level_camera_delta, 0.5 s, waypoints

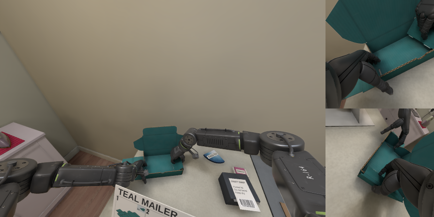R 91 599 347, 25 97 1, -97 25 -5, 21, tips 13 18 104, 12 66 106, 5 37 62, -8 34 55, -18 33 50. L -95 612 294, 33 94 -4, 13 -9 -99, 78, tips 13 7 104, 18 -83 106, 3 -85 106, -11 -91 101, -23 -83 88. Base. Camera 1449, 0 56 83, 100 0 0

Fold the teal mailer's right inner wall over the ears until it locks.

R500500500500500500487t501508499i502489498m500500499r500500499l501500499 L490457505498528512422t503444489i499539495m500534497r501502500l500510504 B500500500
